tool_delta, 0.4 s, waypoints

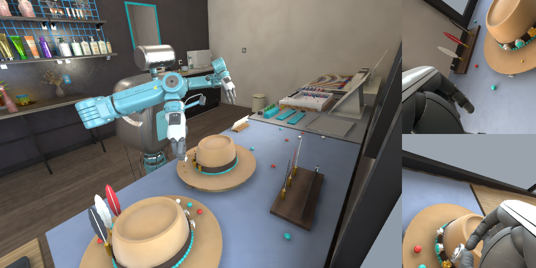R -74 302 467, 3 100 -1, -6 -1 -100, 0, tips 17 37 106, 19 57 108, 6 44 64. L 158 296 1025, 22 97 7, -31 0 95, 20, tips 15 -22 124, 15 -71 126, 6 -43 74. Base. Camera 1320, -3 44 90, 100 6 0

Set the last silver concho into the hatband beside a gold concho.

R527430508502501446501t500505497i501495497m500500500 L561449507512458528500t500500500i500500500m500500500 B500500500
